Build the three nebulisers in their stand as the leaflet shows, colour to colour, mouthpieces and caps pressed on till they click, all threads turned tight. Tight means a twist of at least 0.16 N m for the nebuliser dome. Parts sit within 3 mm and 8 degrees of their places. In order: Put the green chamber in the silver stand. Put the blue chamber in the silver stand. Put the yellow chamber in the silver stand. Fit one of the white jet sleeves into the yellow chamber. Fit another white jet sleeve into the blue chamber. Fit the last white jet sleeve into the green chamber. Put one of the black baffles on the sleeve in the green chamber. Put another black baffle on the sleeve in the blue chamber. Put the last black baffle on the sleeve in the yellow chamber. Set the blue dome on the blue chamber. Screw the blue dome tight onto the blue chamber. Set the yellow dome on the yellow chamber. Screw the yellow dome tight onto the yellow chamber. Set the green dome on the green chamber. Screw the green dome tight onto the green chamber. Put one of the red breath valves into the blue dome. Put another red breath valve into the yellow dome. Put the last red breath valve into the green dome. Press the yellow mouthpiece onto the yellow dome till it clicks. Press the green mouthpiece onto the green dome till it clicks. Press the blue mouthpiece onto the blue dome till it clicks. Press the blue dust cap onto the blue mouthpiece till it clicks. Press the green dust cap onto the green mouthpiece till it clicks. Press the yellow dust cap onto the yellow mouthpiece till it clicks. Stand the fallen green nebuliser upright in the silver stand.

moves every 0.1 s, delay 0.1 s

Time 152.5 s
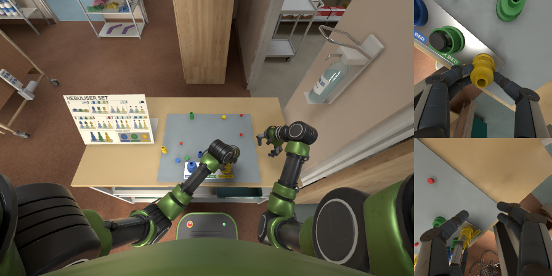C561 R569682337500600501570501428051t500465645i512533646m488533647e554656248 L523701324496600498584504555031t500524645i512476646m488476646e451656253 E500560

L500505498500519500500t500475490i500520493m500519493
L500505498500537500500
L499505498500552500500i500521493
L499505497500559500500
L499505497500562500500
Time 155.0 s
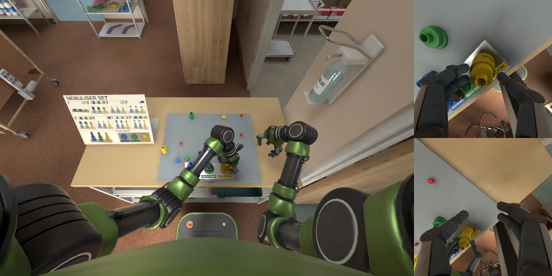C561 R569682337500600501570501428051t500465645i512533646m488533647e554656248 L522701323497600505568505427049t500534646i512468646m488468647e459652265 E500560

L500499500500438499500
L500499500500438499500
L500499500500438499500m500501500
L500500500501438499500t500493499i500505500m500505499
L500501500501441499500t500498500i500502500m500502500
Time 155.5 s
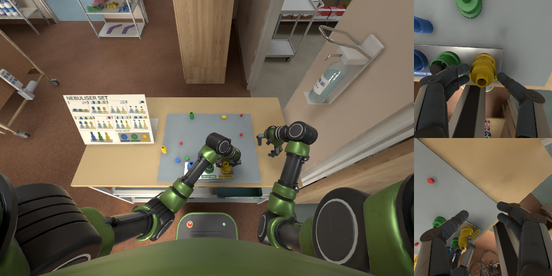C561 R569682337500600501570501428051t500465645i512533646m488533647e554656248 L522701324495600501600505503049t500534646i512468646m488468647e453655257 E500560

L500500500501457498500t500491498i500507499m500507499
Lt500501500i500499500m500499500
hold
Lt500498501i500503501m500503500
hold
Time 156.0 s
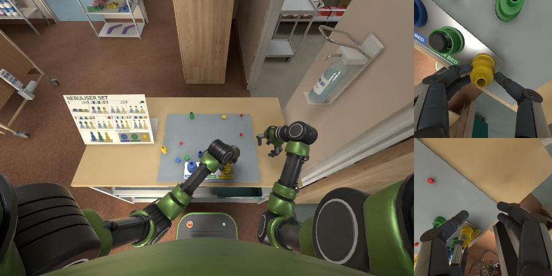C561 R569682337500600501570501428051t500465645i512533646m488533647e554656248 L523701324496600499584504554041t500529645i512471646m488471646e451656253 E500560

hold
Lt500495500i500505500m500504500
Lt500495499i500504499
Lt500485495i500511497m500511497
Lt500476490i500518494m500519494
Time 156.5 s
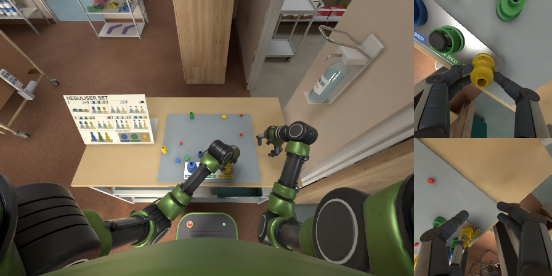C561 R569682337500600501570501428051t500465645i512533646m488533647e554656248 L523701324496600499584504555034t500526646i512475647m488474647e451656253 E500560

Lt500475489i500520493m500520493
Lt500475489i500522492m500522492
L499502499t500476490
L499505499500503500500
L499505498500519501500
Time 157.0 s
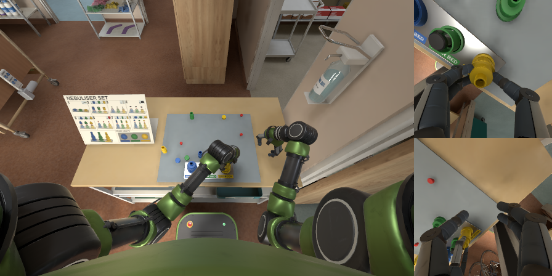C561 R569682337500600501570501428051t500465645i512533646m488533647e554656248 L523701324496600499584504555030t500523644i512476647m488475646e451656253 E500560

L499505498500537501500
L499505497500552501500
L499505497500559500500
L499505497500562500500
L499505497499563500500
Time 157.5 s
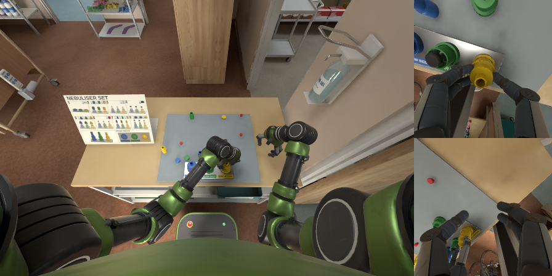C561 R569682337500600501570501428051t500465645i512533646m488533647e554656249 L523702324495600501599505511030t500523644i512476646m488475646e453655256 E500560

L498505497499563500500
L498504497499563500500
L497504497499563500500
L497504497499560500500t500482494i500516495m500516495
L497501497498544500500t500494498i500506499m500506499
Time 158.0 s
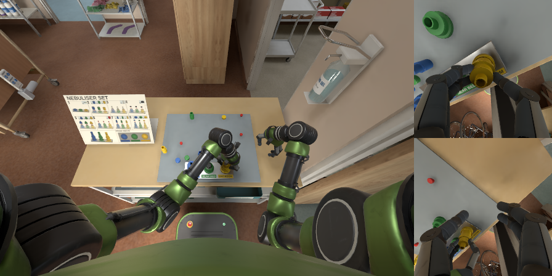C561 R569682337500600501570501428051t500465645i512533646m488533647e554656249 L523702324497600506574506433030t500523644i512476646m488475646e458653265 E500560

L498498498498526500500t500501500i500499500m500499500
L498498498t500502500i500498500m500498500
L499498498t500503500i500497500m500497500
Lt500503500i500496500m500496500
Lt500507501i500493500m500494500
